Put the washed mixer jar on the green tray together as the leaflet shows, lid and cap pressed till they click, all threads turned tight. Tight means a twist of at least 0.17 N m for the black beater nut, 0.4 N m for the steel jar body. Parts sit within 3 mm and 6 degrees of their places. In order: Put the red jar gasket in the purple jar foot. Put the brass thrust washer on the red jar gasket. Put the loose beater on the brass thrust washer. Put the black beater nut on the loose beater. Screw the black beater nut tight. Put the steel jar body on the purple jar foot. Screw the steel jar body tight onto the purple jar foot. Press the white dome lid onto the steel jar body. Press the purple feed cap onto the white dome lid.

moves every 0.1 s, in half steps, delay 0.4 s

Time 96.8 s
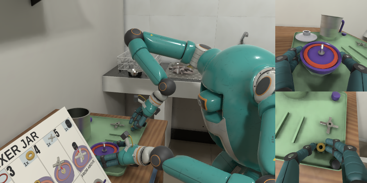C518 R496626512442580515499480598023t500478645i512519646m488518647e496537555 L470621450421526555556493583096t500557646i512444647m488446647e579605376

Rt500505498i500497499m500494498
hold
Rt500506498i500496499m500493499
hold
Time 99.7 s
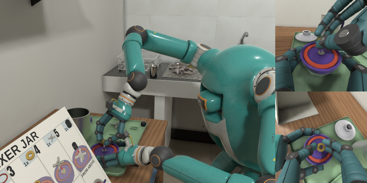C518 R471611453451580466424480562015t500482645i512511645m488517646e498533541 L470621450421526555556493583096t500558646i512444647m488446647e579605376

hold
hold
R500502500
R502506502
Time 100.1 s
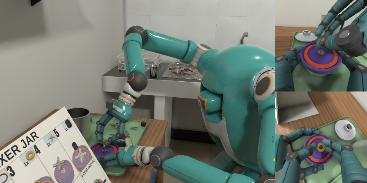C518 R471611453451580466424480562015t500482645i512511645m488517647e498533541 L470621450421526555556493583096t500558646i512444647m488446647e579605376

R502514502
R500520500
R498524500
R500524500
R500524500
R500522500
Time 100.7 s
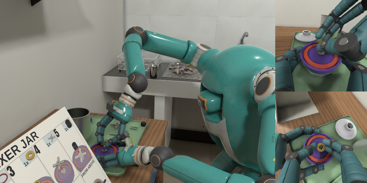C518 R472613453451580466424480562015t500482645i512511645m488517647e498534541 L470621450421526555556493583096t500557646i512444647m488446647e579605376

R500512500
hold
hold
Rt500501500m500497499
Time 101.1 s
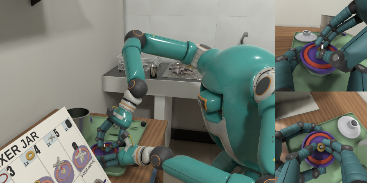C518 R472619453451580466424480562015t500482645i512511645m488517647e497538540 L470621450421526555556493583096t500557646i512444647m488446647e579605376

R500502500t500499500m500499500
R500500500t500498500i500502500m500502500
R500494500t500497500i500503500m500503500
R499468504t500495500i500505500m500504500
R499440508500500502500t500494500i500509500m500506499
R503416521t500496501i500509501e514442530 Le500500500
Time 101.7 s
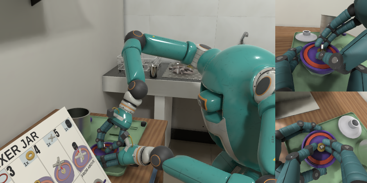C518 R472619453451580466424480562015t500482645i512511645m488518647e497538540 L470621450421526555556493583096t500558646i512444647m488446647e579605376

R507404537500502500500m500503499e519434547
R512418567i500504501m500501500e518444571 Le500498500
R515446591502502500500e516462593
R517472606502504500500i500502500e519472602
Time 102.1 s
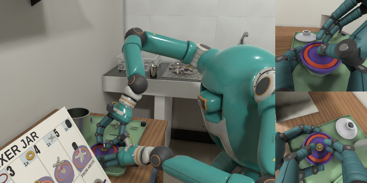C518 R472612454450580466424480562024t500478645i512516645m488521647e497534542 L470621450421526555556493583096t500558646i512444647m488446647e579605376

R520492612
R519496614500502500500i500501500
R519502616
R519504616502504500500e545510608
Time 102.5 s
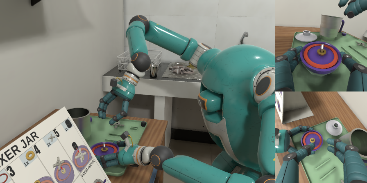C518 R474595468449579467425479563031t500475646i512523646m488524647e501522558 L470621450421526556556493583096t500558646i512444647m488446647e579605376

R519510614e555514607
R518528606502504500500e553526603
R516548595e548538586
R509552562e528530553
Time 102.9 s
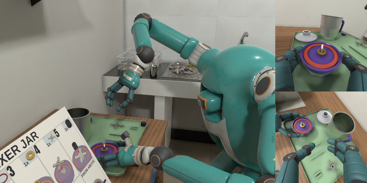C518 R479594496449579468427479565032t500475646i512524646m488524647e510522589 L470621450421526556556493583096t500557646i512444647m488446647e579605375

R503552531e506510511
R502552516e495482481 L500504500500500500500
R500548512500502500500e489480476
R497542510e487504490
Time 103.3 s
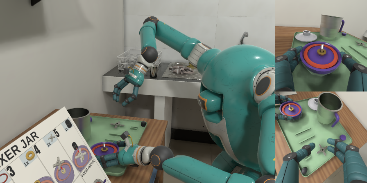C518 R483599517448579469428478566032t500475646i512524646m488524647e519527605 L470621450421526555556493583096t500557646i512444647m488446647e579605375

R495534505e486522498
R498520502e491520503
R498508500e496512501
Re498508500
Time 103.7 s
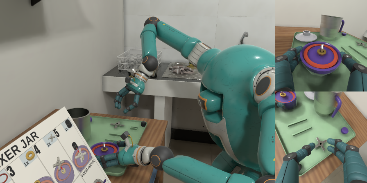C518 R483610522447579470429478567032t500475646i512524646m488524647e519527604 L470621450421525555556493583096t500557646i512444647m488446647e579605376

hold
hold
hold
hold
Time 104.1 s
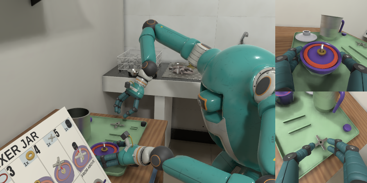C518 R483615523447580470429478567032t500475646i512524646m488524647e517530604 L470621450421525555556493583096t500557646i512444647m488446647e579605376

R483522491500502498500
R470544485500504498500
R476552486500504500500
R487546492e474538482
R496528497e488530498
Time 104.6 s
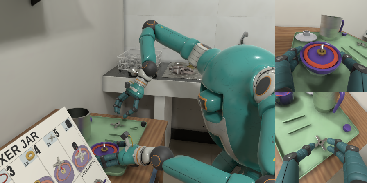C518 R482616522447580470429478567032t500475646i512524646m488524647e517531604 L470621450421525555556493583096t500557646i512444647m488446647e579605376

hold
Rt500498500
hold
Rt500503500i500496500m500496500
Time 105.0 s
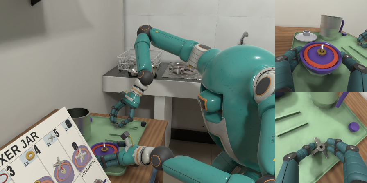C518 R478626520447580471430479568030t500477645i512524646m488524647e510538599 L470621450421525555556493583095t500557646i512444647m488446647e579605376

Ri500491500m500495500
Rt500503501i500496500m500495500
R497504504t500504500i500496500m500495500
Rt500504500i500496500m500495500
Rt500505500m500495500
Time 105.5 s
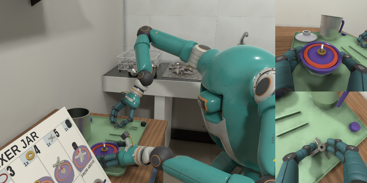C518 R478626520447580471430479568028t500477645i512522646m488523647e510538599 L470621450421525555556493583095t500557646i512444647m488446647e579605376

Rt500505500
Rt500502500i500499500
R497504504502502500500t500505498i500497499m500496498
Rt500508497i500495498m500493497
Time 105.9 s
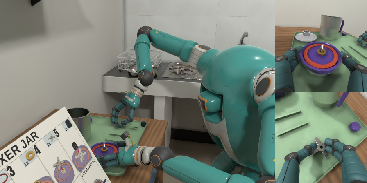C518 R478626519447580470430479568020t500480645i512517646m488518647e510538599 L470621450421525555556493583096t500557646i512444647m488446647e579605376

hold
Rt500508498i500496499m500493498
hold
Rt500507498m500492498
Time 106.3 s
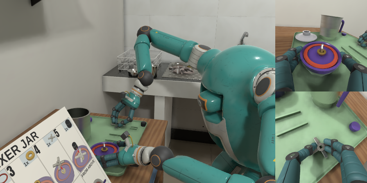C518 R478626520447580471431479569015t500482645i512513646m488516646e510538599 L470621450421525555556493583096t500557646i512444647m488446647e579605376

Ri500498499m500491497
R498498502
R497472495
R496442483500498500500t500506498i500500501
R496422457500496500500t500503499i500503501m500493498
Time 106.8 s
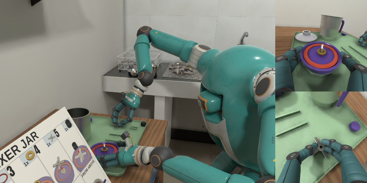C518 R478626520447580471431478569012t500483645i512509645m488516647e510538599 L470621450421525555556493583096t500557646i512444647m488446647e579605376

R494422430500496500500t500502500i500503502m500494499e489446454
R490442403500494500500i500503501e470454417
R489470385502494500500e457470393
R488492379500494500500m500495498e457490382
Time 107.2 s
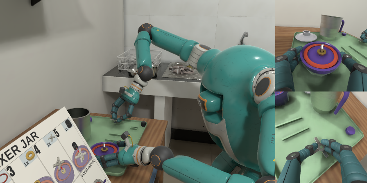C518 R477618517447580471430478568012t500484645i512508644m488516647e511535599 L470621450421525555556493583096t500557646i512444647m488446647e579605375

R488498377m500496498e465498384
R488500377500496500500e473506385
R490500379500494500500e485506386
R489500385500494500500
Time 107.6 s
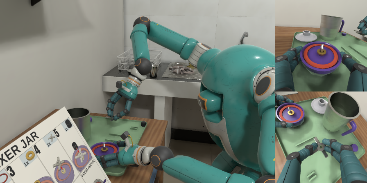C518 R475607495448580470427478565014t500482646i512511646m488516647e505526582 L470621450421525555556493583096t500557646i512444647m488446647e579605376

R489498397498494500500
R493506426
R496512457
R497510479
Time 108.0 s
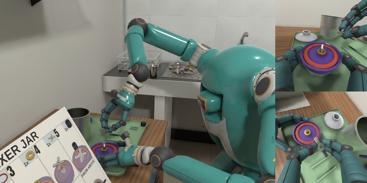C518 R473607466450580468425478562014t500482646i512511646m488516647e499526551 L470621450421525555556493583096t500557646i512444647m488446647e579605376

R498506490
R499502496500498502500
hold
R500500502500500500500
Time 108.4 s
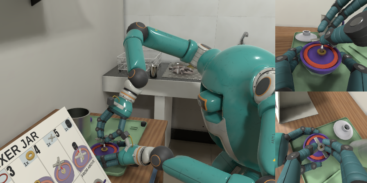C518 R472609454450580466424478561014t500482646i512511646m488516647e499529542 L470621450421525555556493583096t500557646i512444647m488446647e579605376

hold
hold
R500502502500498500500
R500506502
R500512502
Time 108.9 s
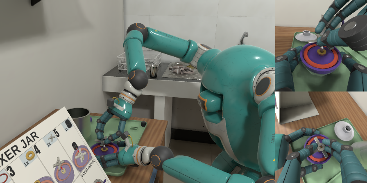C518 R472609453450580466424478561014t500482646i512511646m488516647e499530541 L470621450421525555556493583096t500557646i512444647m488446647e579605376

R500518500
R500520500
R500516500500504500500
R500514498500508500500
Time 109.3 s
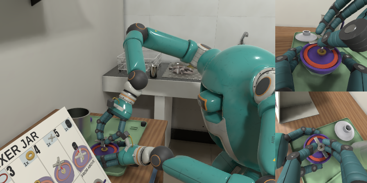C518 R472610454450580466423478560014t500482646i512511646m488516647e499531541 L470621450421525555556493583096t500557646i512444647m488446647e579605376

R500514498500512500500
R500512500500514500500e503504478
R500508500500516500500e505498481
R500504498500520500500
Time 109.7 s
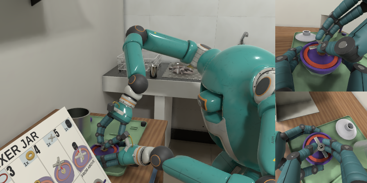C518 R472614454450580467425478562014t500482646i512511646m488516647e498533539 L470621450421525555556493583096t500557646i512444647m488446647e579605376

R500504498500524500500
R500502498500524500500
R500502500500520500500
R500502500500514500500
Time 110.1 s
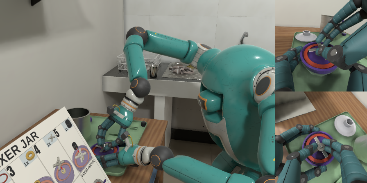C518 R472616454446580472432478570014t500482646i512511646m488516647e499534536 L470621450421525555556493583096t500558646i512444647m488446647e579605376

hold
hold
hold
hold
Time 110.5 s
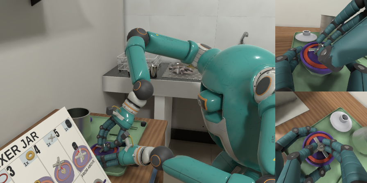C518 R472616453442580482445478580014t500482646i512511646m488516647e500535530 L470621450421525555556493583096t500558646i512444647m488446647e579605376

R498502502500490500500t500504498m500495499
R498500502500482500500
R500500502500478500500
R500502502500476500500t500505498i500499499m500494498
R500502502500478500500t500504499i500499500
R498500502500484500500t500502499i500501500m500495498
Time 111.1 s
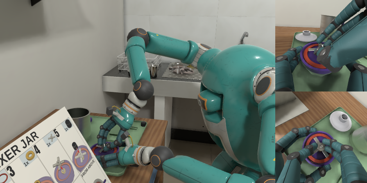C518 R472616453443580479441478578014t500483646i512511646m488516647e499535532 L470621450421525556556493583096t500558646i512444647m488446647e579605376

R500500502500492500500t500504499i500500501
Rt500503499i500501500m500496499
Rt500504499
Ri500499500m500495499
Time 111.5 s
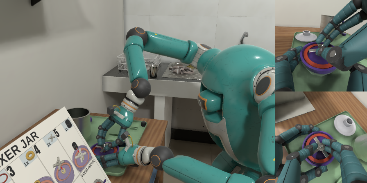C518 R472616454447580471430478568013t500483645i512511645m488516647e498535536 L470621450421525555556493583096t500557646i512444647m488446647e579605376

Ri500500501
Ri500499500
Rt500503499m500496499
R500500500t500501500m500499500
R500498500t500499500i500501500m500501500
R498496500t500498500i500503500m500502500
R500492502500500498500t500496500i500505500m500504500
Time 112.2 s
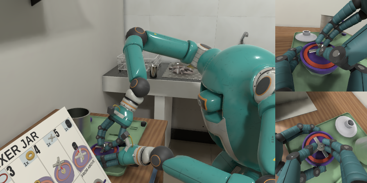C518 R472616454448579469428478566014t500482646i512511646m488516647e498534538 L470621450421525555556493583096t500558646i512444647m488446647e579605376

R506476513497506493500t500496500i500506500m500505500
R514464528492518489500t500494500i500510501m500507500
R528474557482546473500t500496500i500509501e500478555
R540490583472570457500m500503499e497488574
R545498594471584453500e498494581
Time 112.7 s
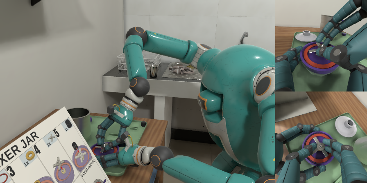C518 R472615454448580469428478566018t500480646i512513646m488518647e498534538 L470621450421525555556493583096t500558646i512444647m488446647e579605376

R546500596473590453500e502498581
R547502594477592454500i500501500e504502580 Le498502498
R545500594480592457500e510500580
R545498594486594461500e515494573
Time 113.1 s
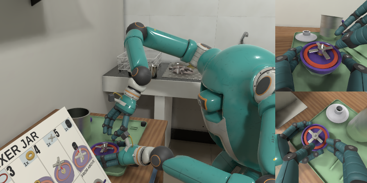C518 R478610466455585474450501587031t500475646i512522646m488524647e498530549 L470621450421525556556493583096t500558646i512444647m488446647e579605376

R546502596491596462500e518498569
R547500594493598465500e524496572
R545504592497596467500e526500571
R543504589502594470500e529496565
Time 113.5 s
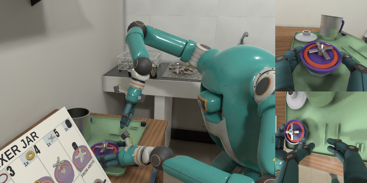C518 R490610489473595484530525592032t500475646i512524647m488524647e500530571 L470621450421525556556493583096t500558646i512444647m488446647e579605375

R538508583506588475500
R526516556507562483500 Lt500475499i500524500m500520499
R515522533503536490500
R508518515503520494500
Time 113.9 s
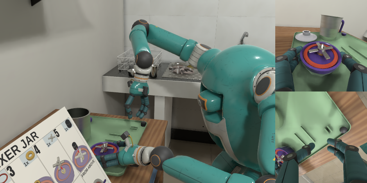C518 R499610508487599492583515554032t500475646i512524647m488524647e504529583 L470621450421525556556493583096t500557646i512444647m488446647e579605375

R503510507
R500504502500502498500
hold
R500500500500500500500
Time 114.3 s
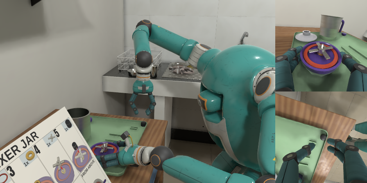C518 R506614522499600499600501506032t500475646i512524647m488524647e508531593 L470621450421525555556493583095t500558646i512444647m488446647e579605375

hold
hold
hold
R500522498
